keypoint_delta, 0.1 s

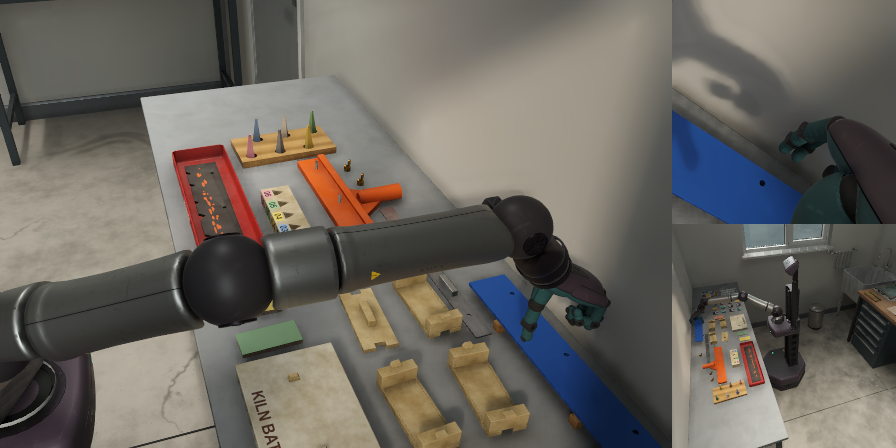R 327 642 689, 0 100 0, 95 0 33, 84, tips 15 -3 124, 24 96 125, 6 97 126, -10 40 66, -22 39 60. Base. Camera 1578, 1 56 83, 100 -1 0

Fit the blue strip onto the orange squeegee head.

R503520497498500498507499501i500500500m500500500r500500500l500500500 B500500500
